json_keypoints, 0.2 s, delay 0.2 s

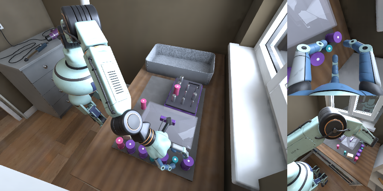R 657 -343 104, 70 11 -71, 48 -81 35, 49, tips 0 -33 147, 28 16 146, -28 16 147. Base. Camera 613 -547 638, -26 62 -74, 93 37 -1
{"arm": {"points": [573.6, -355.3, 189.1, 640.5, -314.8, 91.8, 673.6, -370.4, 115.8], "thumb": [0.0, -32.5, 146.8], "index": [28.0, 16.3, 146.3], "middle": [-28.3, 16.4, 147.0]}, "base": [0.0, 0.0, 0.000]}

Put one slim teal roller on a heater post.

{"arm": {"points": [575.2, -355.0, 165.5, 642.0, -314.4, 68.1, 675.2, -370.4, 92.3], "thumb": [0.0, -33.3, 146.8], "index": [28.7, 16.4, 146.3], "middle": [-28.2, 16.2, 147.0]}}
